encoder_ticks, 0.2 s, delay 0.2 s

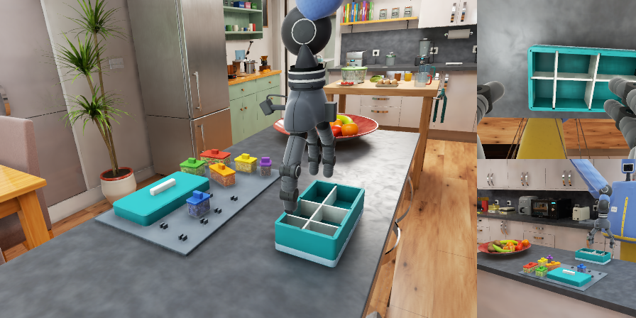R joints 133 -2 -122 122 -44 22 -74, 520 127 138, 1 -5 -100, 23 -97 5, 127, tips 0 -76 176, 15 73 178, -15 73 178. Torso joints 713. Base. Camera 212 581 387, 69 -64 -34, -69 -72 -6
3564,2031,657,3439,1553,2302,1209,127,0,-76,176,15,73,178,-15,73,178,713,0,0,2048

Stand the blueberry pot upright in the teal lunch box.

3535,2012,606,3280,1555,2368,1114,100,0,-65,176,15,56,178,-15,56,178,712,0,0,2048
